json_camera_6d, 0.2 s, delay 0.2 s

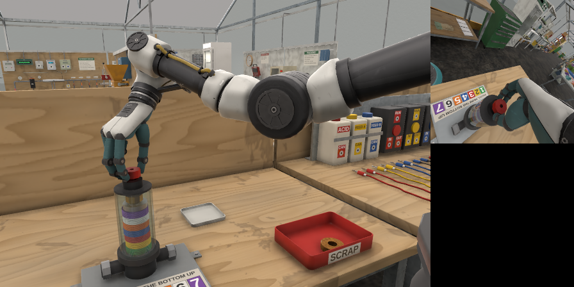R -170 55 598, 1 97 24, -54 21 -81, 29, tips 15 24 125, 24 69 126, 6 68 126, -10 41 66, -22 39 59. Base. Camera 413, -1 -97 -24
{"arm": {"position": [-0.170, 0.055, 0.598], "rotation": [0.841, 0.122, -0.528, -0.541, 0.210, -0.814], "gripper": 0.029, "thumb": [0.015, 0.024, 0.125], "index": [0.024, 0.069, 0.126], "middle": [0.006, 0.068, 0.126], "ring": [-0.010, 0.041, 0.066], "little": [-0.022, 0.039, 0.059]}, "base": [0.000, 0.000, 0.000]}

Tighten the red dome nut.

{"arm": {"position": [-0.169, 0.055, 0.598], "rotation": [0.800, 0.134, -0.585, -0.599, 0.207, -0.773], "gripper": 0.010, "thumb": [0.017, 0.046, 0.118], "index": [0.022, 0.056, 0.122], "middle": [0.006, 0.055, 0.121], "ring": [-0.010, 0.041, 0.061], "little": [-0.020, 0.039, 0.056]}, "base": [0.000, 0.000, 0.000]}
